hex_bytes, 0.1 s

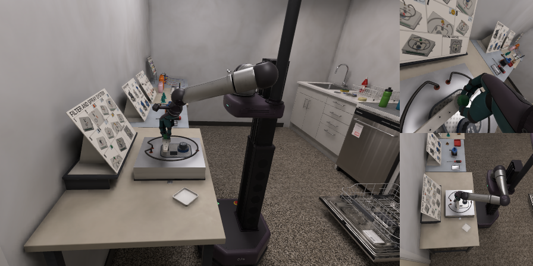R -144 433 957, 3 100 -5, -58 6 81, 21, tips 13 26 124, 23 63 126, 6 62 125, -10 43 55, -22 42 51. Base. Camera 589, 2 40 92, 100 -6 0

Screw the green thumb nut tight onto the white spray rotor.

7F97FF7FF80282EA9BEFB8008008007FD7F37F98017F27F7800800800800800800800800800
